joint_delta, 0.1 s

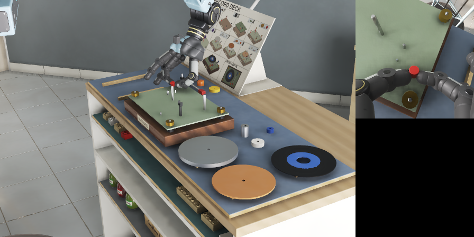R joints 9 78 37 80 -47 78 -83, 650 94 82, -51 -30 -80, -58 81 7, 7, tips 0 -18 158, 30 95 176, 0 12 160, -30 95 176. Torso joints 755. Base. Camera 291 -1661 795, 19 89 -42, 97 -22 -4

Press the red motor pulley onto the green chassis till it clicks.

R501498500503499498501493t500507496i500500500m500489494r500500500 B500500500
